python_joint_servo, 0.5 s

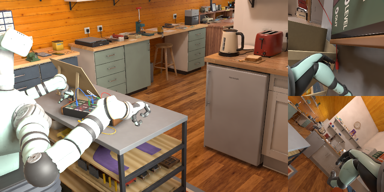R joints -47 71 72 132 89 -47 35, 389 -460 251, 50 0 -87, 87 0 50, 12, tips 14 22 90, 14 56 91, 6 37 62. L joints 38 53 -11 91 54 -101 33, 574 469 27, -12 52 -84, -99 1 14, 61, tips 13 11 103, 13 -89 104, 5 -37 62. Torso joints 191. Base. Camera -338 -1235 748, 64 68 -35, 72 -69 -4
right.servo_j([-0.817, 1.241, 1.250, 2.300, 1.560, -0.829, 0.619])
right.gripper.move(0.012)
right.move_thumb(0.014, 0.022, 0.090)
right.move_index(0.014, 0.056, 0.091)
right.move_middle(0.006, 0.037, 0.062)
left.servo_j([0.656, 0.923, -0.184, 1.589, 0.947, -1.761, 0.585])
left.gripper.move(0.061)
left.move_thumb(0.013, 0.011, 0.103)
left.move_index(0.013, -0.089, 0.104)
left.move_middle(0.005, -0.037, 0.062)
torso.move(0.191)
base.move(0.000, 0.000, 0.000)

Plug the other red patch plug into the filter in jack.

right.servo_j([-0.816, 1.242, 1.250, 2.301, 1.559, -0.829, 0.621])
right.gripper.move(0.013)
right.move_middle(0.005, 0.036, 0.061)
left.servo_j([0.612, 0.927, -0.176, 1.627, 0.940, -1.749, 0.599])
left.move_middle(0.005, -0.037, 0.063)
